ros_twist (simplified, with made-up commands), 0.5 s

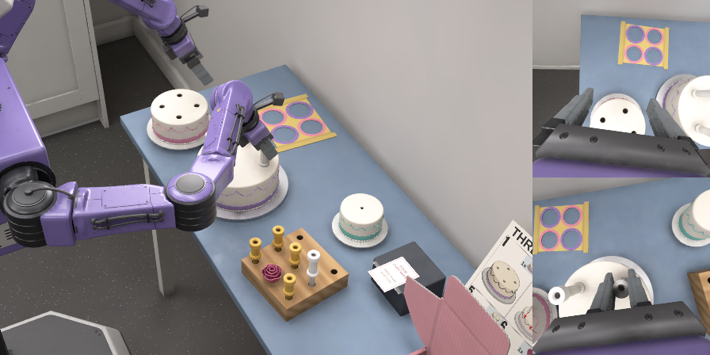R 641 -72 137, 45 4 -89, 9 -100 0, 25. L 608 238 184, 46 -7 -88, -15 -99 0, 94. Base. Camera -41 -1410 1474, 33 65 -69, 89 -45 1

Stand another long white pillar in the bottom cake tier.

right_twist: {linear: {x: 0.000, y: 0.000, z: 0.006}, angular: {x: 0.00, y: 0.00, z: 0.00}}
right_gripper: {position: 0.042}
left_twist: {linear: {x: 0.000, y: 0.000, z: 0.000}, angular: {x: 0.00, y: 0.00, z: 0.00}}
left_gripper: {position: 0.094}
cmd_vel: {linear: {x: 0.000, y: 0.000}, angular: {z: 0.000}}
